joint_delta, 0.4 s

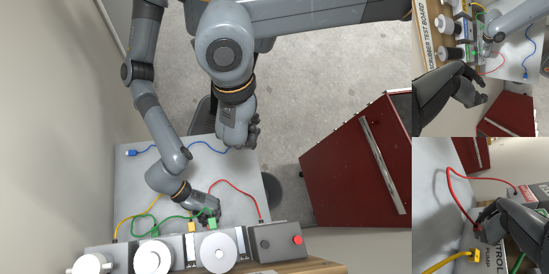R joints 41 14 -40 80 66 -45 -78, 645 115 59, 57 32 -76, -27 94 19, 4, tips 14 32 123, 25 60 125, 6 45 63, -14 43 57. L joints 129 66 -99 121 111 -94 49, 447 138 362, -39 53 -76, -84 13 52, 6, tips 17 -30 124, 25 -63 125, 6 -43 75, -13 -40 67. Torso joints 724. Base. Camera 656 112 792, -35 -12 -93, -32 95 -1

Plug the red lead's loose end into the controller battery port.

R505498499492504499494502t500499500i500501500m500500501r500500500 L500500500500500500500499t499501500i500500500m500499499r500500500 B500500500
